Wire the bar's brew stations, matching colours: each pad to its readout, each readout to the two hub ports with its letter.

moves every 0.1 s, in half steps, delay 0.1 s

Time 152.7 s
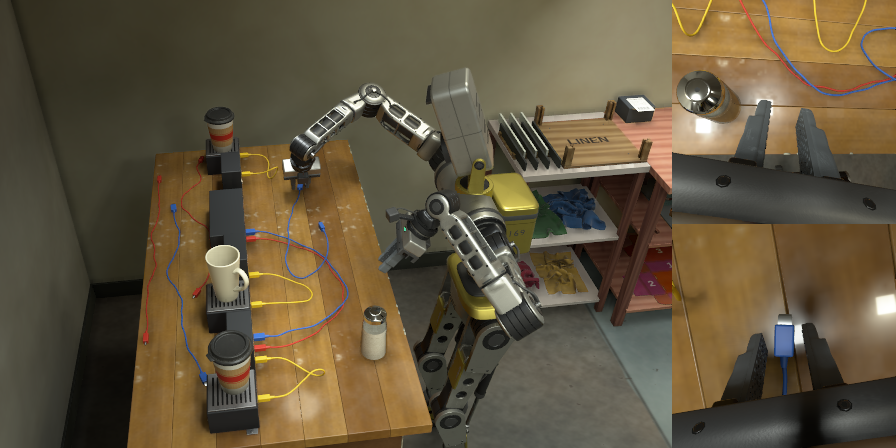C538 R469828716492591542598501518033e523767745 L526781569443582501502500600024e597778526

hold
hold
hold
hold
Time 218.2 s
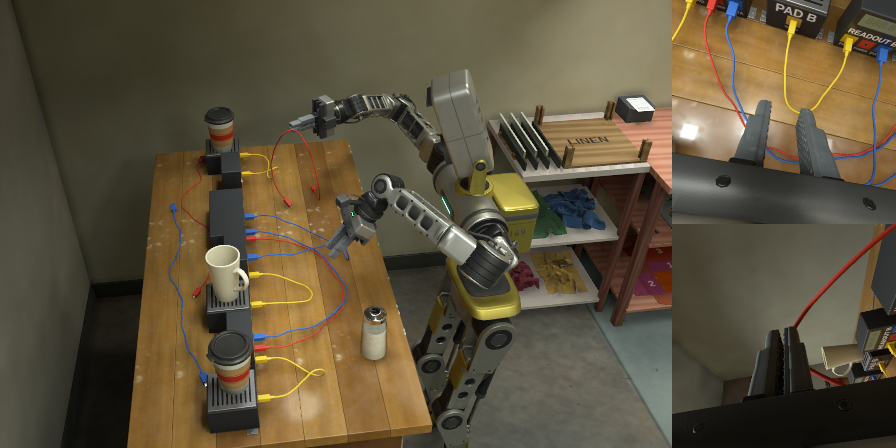C538 R466765687417501444500600501003e544792774 L495784586439578488480500598024e578755541

R490576423523496498500e445496467
R489572424534494498500e442488461
R491570425546492499500
R491568425556490498500
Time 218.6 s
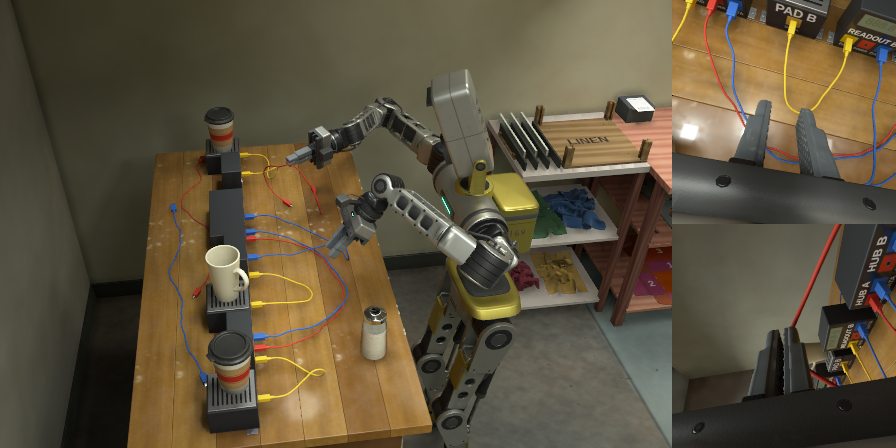C538 R463783667420516443501596526003e532790765 L495784586439578488480500598024e578755541

R491570425560488498500
R492568428562488499500e440464426
R493568426562488499500e444458417
R493568426563488502500e447460404
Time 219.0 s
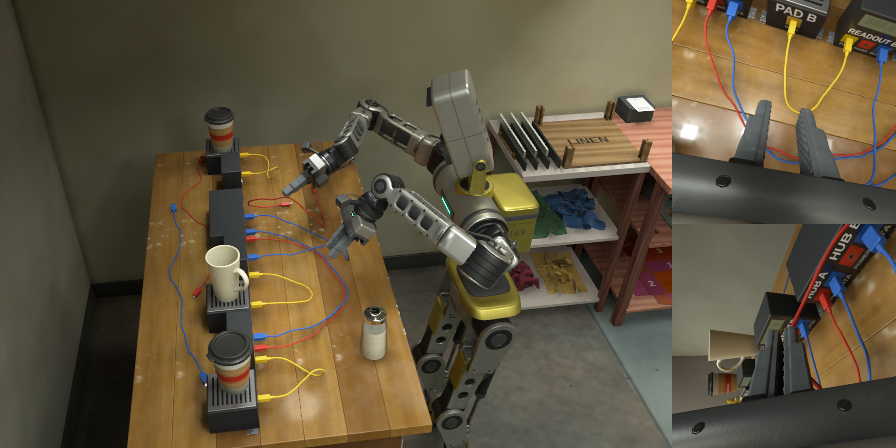C538 R462796653424540448498578563003e518782749 L495784586439578488480500598024e578755541

R493568426562488504500e453466396
R493566429559488505500e460472391
R496560436553490506500e471478393
R496552443546492506500
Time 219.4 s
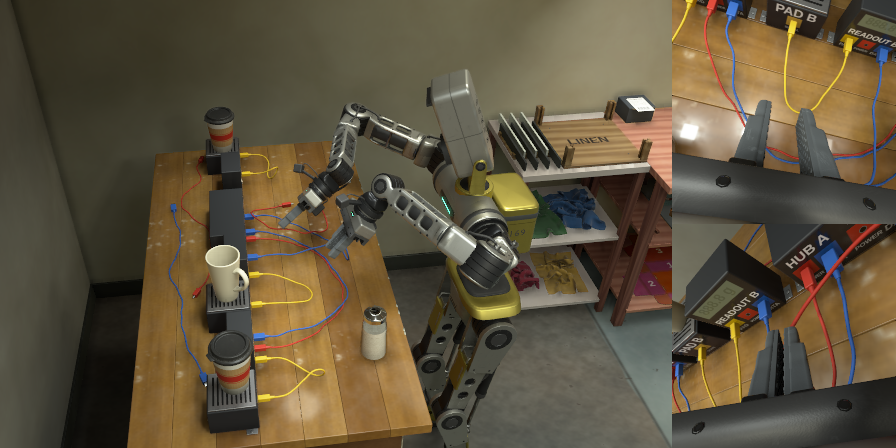C538 R460813635427559467488537592003e509776725 L495784585439578488480500598024e578755541

R495544452540492504500
R497536460533494504500
R498528470524496503500
R498522477517496504500
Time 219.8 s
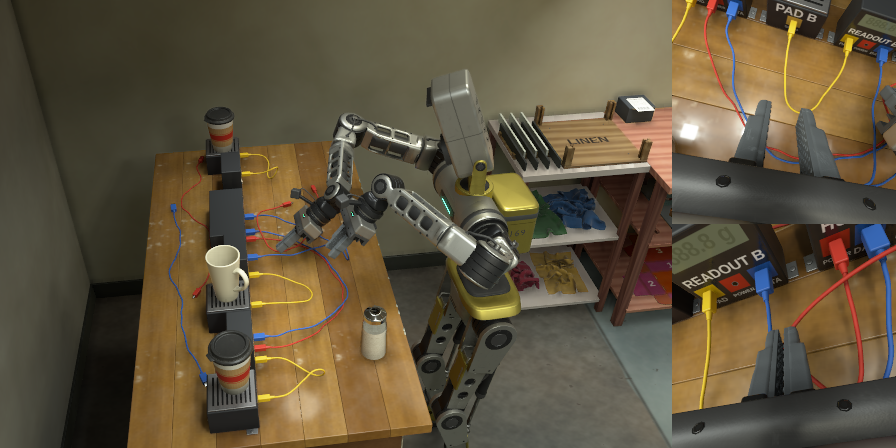C538 R459821626426564479483511598003e508775709 L495784585439578488480500598024e578755541

R500514486511496502500
R501508491507498500500
hold
R498502499
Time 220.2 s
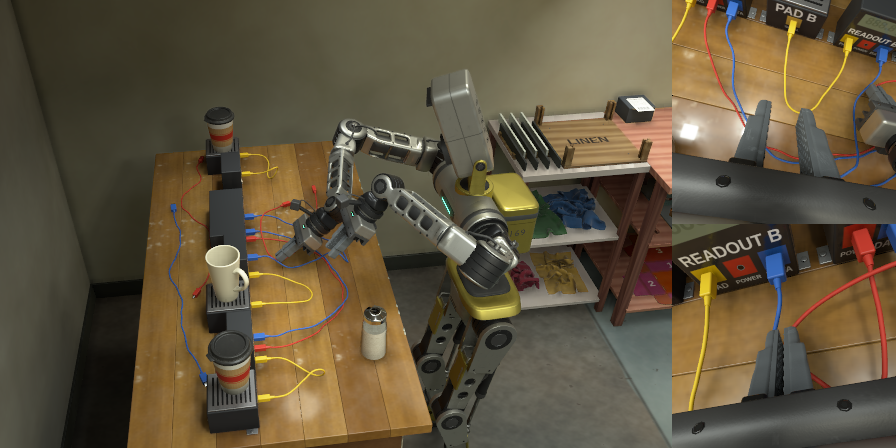C538 R459823624426565482481505598003e507776704 L495784586439578488480500598024e578755541

hold
R500500500
R500498500500500500523
hold
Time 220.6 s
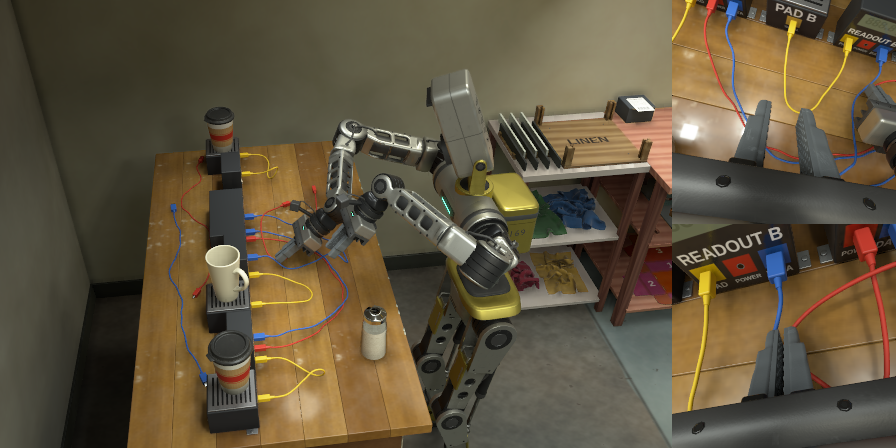C538 R459823624426565482481505598005e507776704 L495784586439578488480500598024e578755541

R500500500
hold
R500498500
R500488500
